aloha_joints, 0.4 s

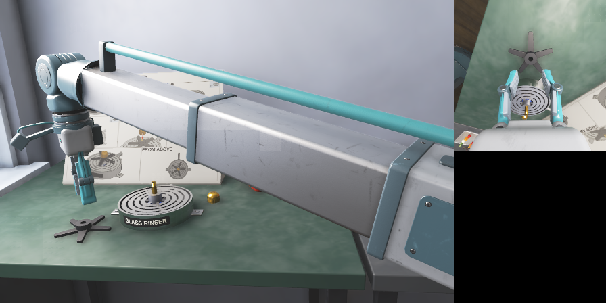R joints 1 100 221 220 0 -101 -69, 935 -17 79, 0 0 -100, 93 -37 0, 46. Torso joints 514. Base. Camera 270 370 362, 59 -75 -29, -79 -61 -6
[0.018, 1.752, 0.221, 0.220, -0.003, -1.756, -1.208, 0.48, 0.514, 0.000, 0.000, 0.000]

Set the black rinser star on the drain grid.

[0.006, 1.707, 0.220, 0.220, 0.000, -1.709, -1.194, 0.48, 0.514, 0.000, 0.000, 0.000]
